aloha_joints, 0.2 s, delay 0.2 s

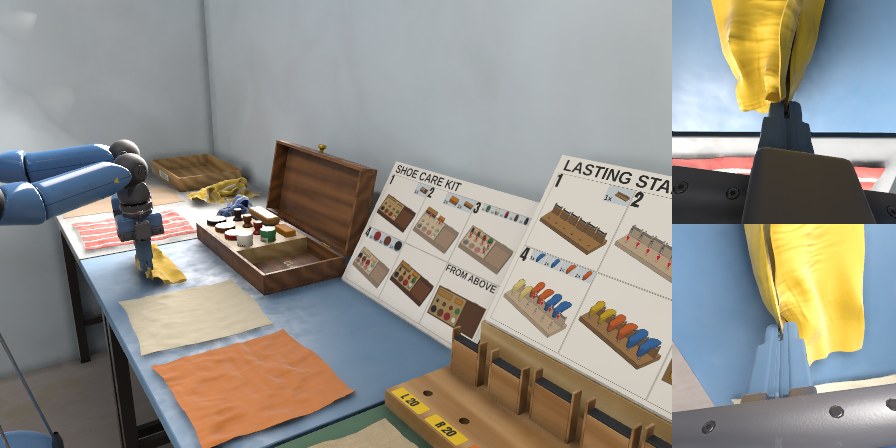R joints -21 5 92 -1 -93 116, 455 -79 42, 5 0 -100, 99 -9 5, 2. L joints -16 9 86 0 -92 -89, 488 104 42, 5 -1 -100, -97 25 -5, 3. Torso joints 722. Base. Camera 134 -1362 548, 52 79 -31, 83 -55 0
[-0.272, 0.153, 1.509, -0.007, -1.611, -1.556, 0.03, -0.360, 0.083, 1.598, -0.020, -1.631, 2.017, 0.03, 0.722, 0.000, 0.000, 0.000]

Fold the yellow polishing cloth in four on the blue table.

[-0.293, 0.124, 1.720, -0.036, -1.709, -1.468, 0.04, -0.355, 0.075, 1.782, -0.058, -1.722, 1.976, 0.00, 0.722, 0.000, 0.000, 0.000]
